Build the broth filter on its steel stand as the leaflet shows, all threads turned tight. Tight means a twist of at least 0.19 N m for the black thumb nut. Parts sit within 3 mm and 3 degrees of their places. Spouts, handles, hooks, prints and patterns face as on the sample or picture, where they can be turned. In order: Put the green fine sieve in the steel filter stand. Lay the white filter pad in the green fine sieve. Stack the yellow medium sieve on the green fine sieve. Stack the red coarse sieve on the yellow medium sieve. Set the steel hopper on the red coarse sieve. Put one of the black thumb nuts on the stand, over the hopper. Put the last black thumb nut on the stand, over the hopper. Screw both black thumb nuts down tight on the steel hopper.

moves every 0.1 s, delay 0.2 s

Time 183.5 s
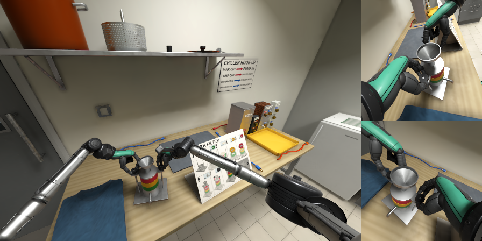C528 R476623361468594490469500595020t514530623i525565625m506566625r490542556l478542551e571581297 L441624356527594479440500420021t517471624i523435625m506436624r490458556l478458551e405585266

R499499500500538500500t507530488i497486495m500484494r500501500
R499500501500531500500 L501500500500500500500
R500500501500520500500
hold
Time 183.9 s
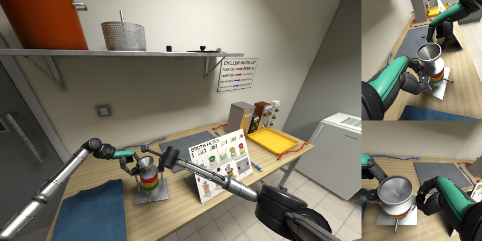C528 R476623361467594510528500596020t512530623i525564625m506567625r490542556l478542551e560587294 L441624356527594479440500420021t516471624i523435625m506436624r490458556l478458551e405585266

hold
R501500502500499500500t508526490i497489496m500486495 L501500500500499500500t497474490i499513496m500510496
R501500502500498500500t504511497i499495499m500494498 L501500500500498500500t499489497i500505499m500504499
R500500502500497500500t500499500i500501500m499500500 L501500500500497500500t501500500i500499500m500499500
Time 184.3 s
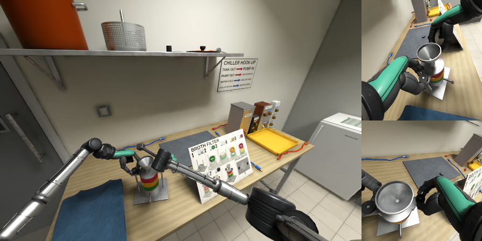C528 R476623361469594514539500592020t512530623i525564625m506567625r490543556l478542551e558587294 L441624356527594479440500420021t516471624i523435625m506436624r490458556l478458551e405585265

R500500501500494500500m500501500 L500500499500496500500t500501500
R501500501500486500500t500499500i500502500m500502500 L500501499500490500500t500501500i499498500m500499500
R501500501500477500500t501499500i500502500m500502500e522493503 L500501499500483500500t500501500i500498500m500498500
R501499502500468500500t500496500i500504500m500504500 L499500498500476500500t500504500i500496500m500496500r500500501
